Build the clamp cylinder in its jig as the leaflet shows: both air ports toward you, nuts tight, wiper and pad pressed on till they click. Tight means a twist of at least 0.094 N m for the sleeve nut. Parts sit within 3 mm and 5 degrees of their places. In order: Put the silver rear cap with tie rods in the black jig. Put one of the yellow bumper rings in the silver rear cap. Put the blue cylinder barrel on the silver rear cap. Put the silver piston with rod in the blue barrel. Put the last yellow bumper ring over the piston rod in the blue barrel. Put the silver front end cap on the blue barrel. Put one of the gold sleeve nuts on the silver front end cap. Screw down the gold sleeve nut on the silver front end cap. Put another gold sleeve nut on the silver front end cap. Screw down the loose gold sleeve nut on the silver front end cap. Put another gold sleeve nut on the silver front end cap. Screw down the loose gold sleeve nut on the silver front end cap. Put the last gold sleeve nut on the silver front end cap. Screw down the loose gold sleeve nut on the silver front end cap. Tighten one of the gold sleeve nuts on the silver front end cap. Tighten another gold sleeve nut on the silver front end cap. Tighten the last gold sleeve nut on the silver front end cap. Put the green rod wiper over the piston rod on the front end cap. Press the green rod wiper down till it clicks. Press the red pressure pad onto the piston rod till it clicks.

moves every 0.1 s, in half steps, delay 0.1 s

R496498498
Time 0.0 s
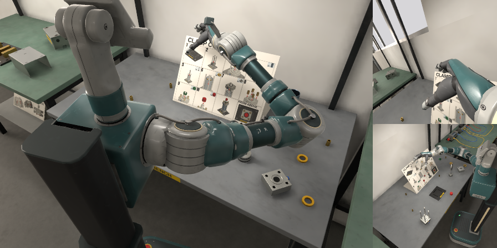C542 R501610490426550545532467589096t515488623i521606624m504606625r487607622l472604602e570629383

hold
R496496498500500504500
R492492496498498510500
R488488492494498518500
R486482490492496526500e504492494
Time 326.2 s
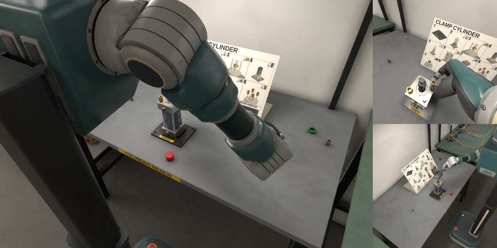C542 R486645451460590518542500591001t513534624i517555625m507545563r490543556l478542550e536614348

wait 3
R498496498
hold
hold
R496496496500528498500t509533484i506468482
R496496494500552498500e440538495
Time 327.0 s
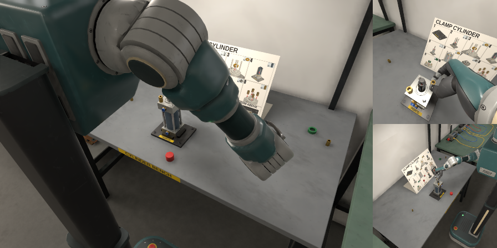C542 R486645451461590519543500590001t514534624i517555625m507545563r490543556l478542550e536614348

R496496496502544500500
R496496498502520500500
R498496498500504500500
hold
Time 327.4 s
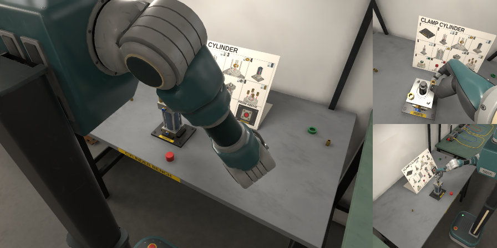C542 R486645451467590528564500577001t514534624i517555625m507545563r490543556l478542550e527619347

R498496500
hold
hold
R496498498500528500500
R494498496500552500500
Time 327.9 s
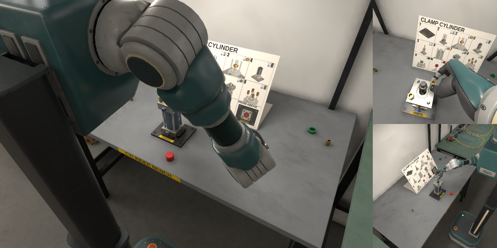C542 R486645451467590528564500577001t514534624i517555625m507545563r490543556l478542550e527619347

R494496496500544500500
R496496498500520498500t510533484
hold
hold
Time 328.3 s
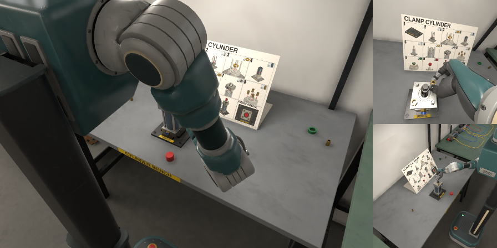C542 R486645450475590535581500559001t515534624i517555625m507545563r490543556l478542550e517624347

hold
hold
R498496500500486500500t505518494i503483493
R498496502500470500500t500499500i500499500e548482497
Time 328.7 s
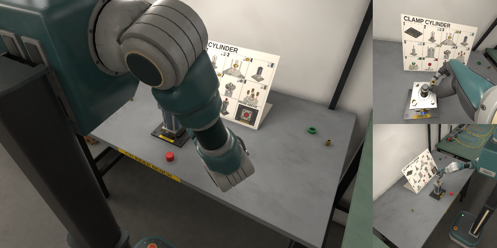C542 R486645450474590534579500561001t516534624i517556626m507545563r490543556l478542550e517623347

R500498502500448500500i499501500
R500498504500428502500t500499500i499501500
R500502504498412502500t500499499i500501499
R500502506498402500500t500498499i500501499e617414532
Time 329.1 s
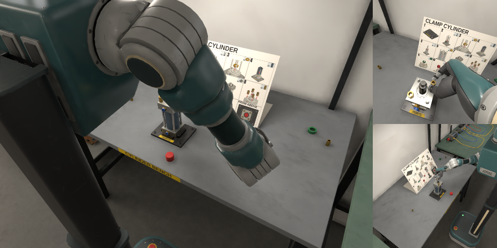C542 R486645451461590519544500590005t515531624i516559626m507545563r490543556l478542550e535615348

R500502506500402500500t500496500i499506499m500498503r500498504l500498503
R500500506500408502500m500499503r500499503l500499503
R498500506498412502500t500499501i499504500m500499507r500498507l501498506
R496498506498412502500t499501500m500500506r500500504l501499503
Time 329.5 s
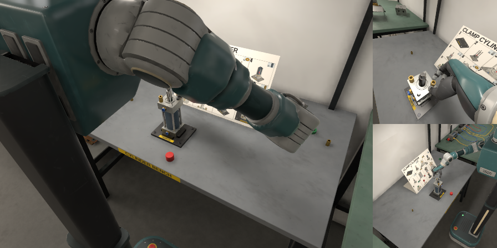C542 R485645452457590495488500599011t515528624i516564625m507544566r490542559l478541553e549601356

R494498506500408502500t500502500r500500504e493468582
R492500506500402502500m499501503r500500502l500500502
R490498504500400502500m499500502r500500502
R490498504500404500500m500500502
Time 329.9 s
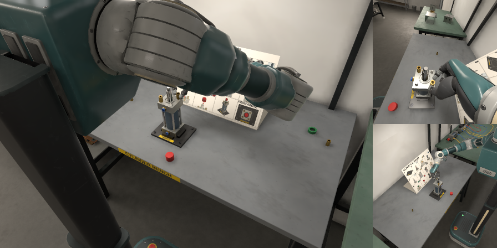C542 R485645452471590468425499566009t515530624i515565625m506544572r490541564l478539558e547592378

R490498500500426500500i500499500m500500502r500499501l500500502
R494498498500460500500r500499501
R498500496500486500500r500499501l501500501
hold
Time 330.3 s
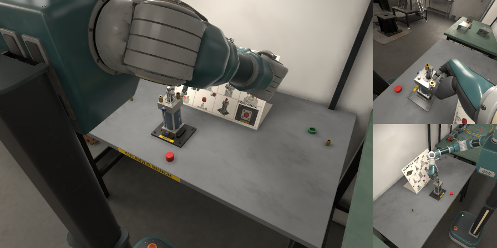C542 R484645452483590461407499537009t515530624i515564625m506544574r490540566l478539559e540590388

hold
hold
hold
R496500500
